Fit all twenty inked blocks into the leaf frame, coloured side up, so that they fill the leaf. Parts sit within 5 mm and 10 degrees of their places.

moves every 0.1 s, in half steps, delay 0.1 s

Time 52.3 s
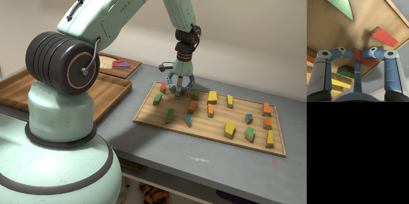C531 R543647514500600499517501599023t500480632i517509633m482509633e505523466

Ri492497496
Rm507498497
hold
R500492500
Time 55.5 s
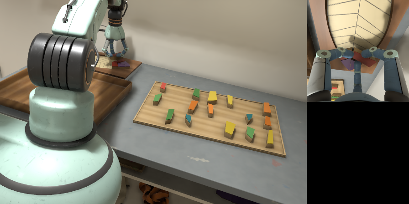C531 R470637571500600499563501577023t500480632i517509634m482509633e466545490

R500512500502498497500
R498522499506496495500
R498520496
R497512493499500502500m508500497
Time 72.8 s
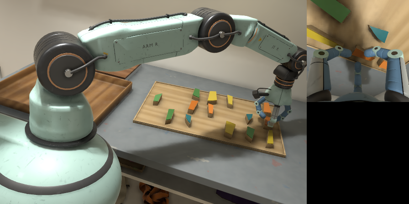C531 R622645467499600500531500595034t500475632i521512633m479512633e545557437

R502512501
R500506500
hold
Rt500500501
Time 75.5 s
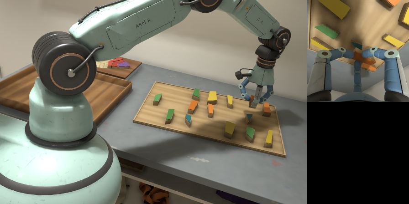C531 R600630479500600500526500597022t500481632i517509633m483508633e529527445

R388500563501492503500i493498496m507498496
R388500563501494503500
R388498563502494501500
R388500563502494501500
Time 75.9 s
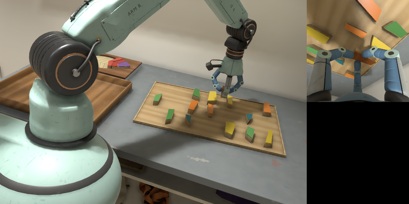C531 R576630493500600500521500598022t500481632i517509633m483509633e517517452

R392500561500494500500
R391500563499492502500
R389500562501492503500
R389498562502494501500
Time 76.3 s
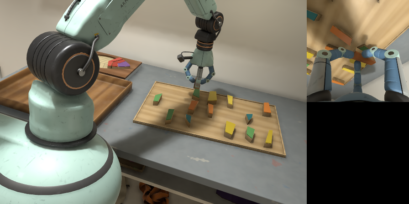C531 R552630506500600500515500599022t500481632i517509633m483509633e505512458

R389500562502494501500
R388500563501492503500t500501500
R388500563499492502500
R389500562500494500500i492499496
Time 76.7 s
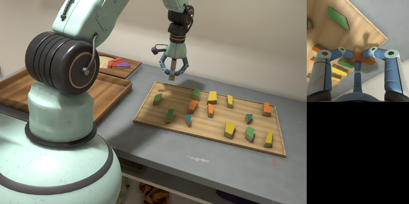C531 R528630520500600500510500599022t500481632i517509633m483509633e493511464

R390500560502494501500
R389500562502492501500
R391500563502492501500
R388500563501494503500
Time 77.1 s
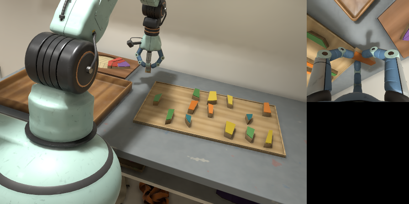C531 R504630533501600500505500600022t500481632i517509633m483508633e482513470

R390500560501494503500
R387500561502492501500
R390500560502492501500
R399504554m508499496
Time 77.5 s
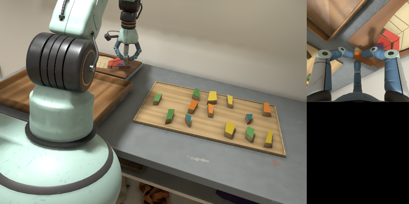C531 R480630547500600500500500600022t500481632i517509633m483508633e471518477

R414510547502496501500
R436516536502496501500
R456520525500496500500
R475522515
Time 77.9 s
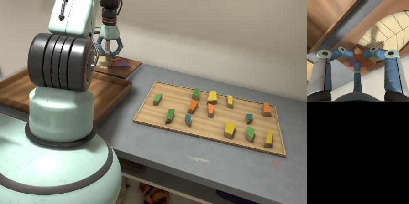C531 R464632556500600500497500600022t500481632i517509633m483508633e463526482

R488520506
R499512502502500501500
R500508500
hold
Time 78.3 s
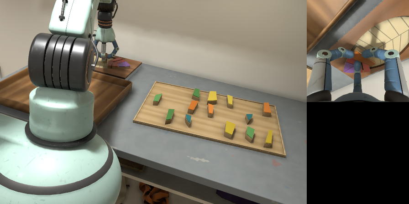C531 R461636557500600500496500600022t500481632i517509633m483508633e463528483

R500502500
hold
hold
R500512500493496500500
R499524502487492498500
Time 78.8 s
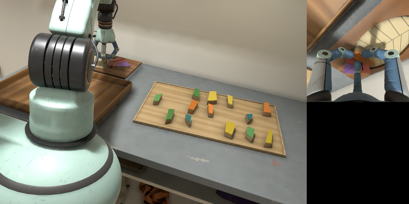C531 R461636557500600500496500600022t500481632i517509633m483508633e462530484

R503522502
R506512502499498497500
R506508499506500499500
R501510498507500500500i492498495
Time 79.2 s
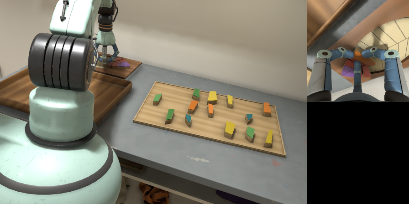C531 R462640558501600496493505600022t500481632i517509633m483508633e462533486

R501508498507500500500
R499504497506500499500
R499502497504500501500
R498502499506500502500
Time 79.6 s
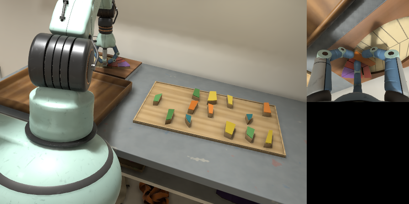C531 R462642557501600500493500600022t500481632i517509632m483508633e463531485

hold
hold
Rt500500501i494498497m506500497
Rt500500501i498499499m502500499
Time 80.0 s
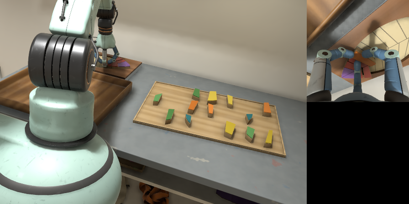C531 R462642557501600503493498600022t500481632i517509632m483508633e463530484

Rt500499500i501501500m499501500
Rt500497499i503502500m497502500
Rt500496499i504503500m496502500
Ri503502500m497502500
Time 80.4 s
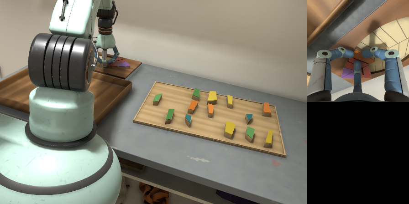C531 R462642557501600502493498600026t500479632i519510632m482509633e463530484

Rt500498500i501501500m498502500
hold
Rt500499501
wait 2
R501486498t500492500i507505500m493505500
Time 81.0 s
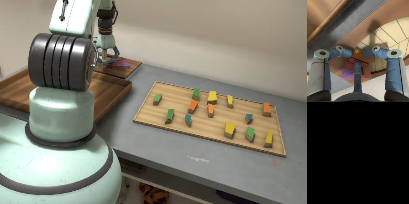C531 R462642557501600502493498600032t500476633i521511632m479512633e463530484

R504472498500502500500
R517462490500516500500
R532462478500536500500
R554470464499558502500
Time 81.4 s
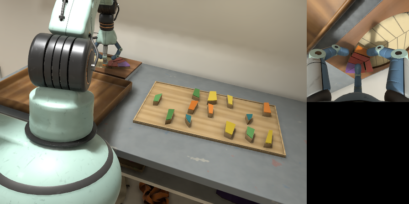C531 R465635555501600503506497600047t500468633i527516632m472516633e464524481

R573480451499576502500
R586490443501590503500
R593498440501596503500
R594500438498598503500
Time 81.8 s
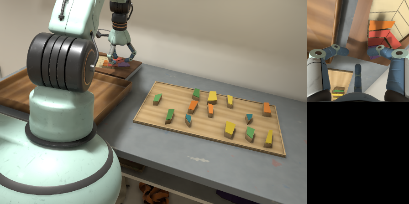C531 R483633543501600503564498577048t500468633i528516632m472516633e473516474

R594500438498598503500
R594500438499598502500
R594500438499598502500
R591500439499598502500
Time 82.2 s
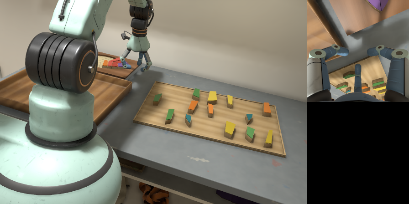C531 R503633530500600502599500513048t500468633i528516632m472516633e483511468

R594500438499600502500
R594500438497598501500
R595500437497598501500
R592500437500598500500
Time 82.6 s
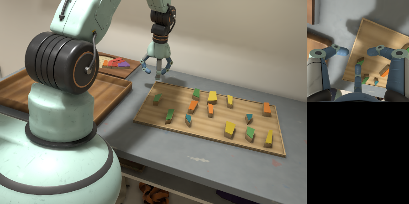C531 R523633516500600501582501442048t500468633i528516632m472516633e493509462

R592500437500600500500
R595500437497600501500
R594504438497598501500
R583520443497588501500
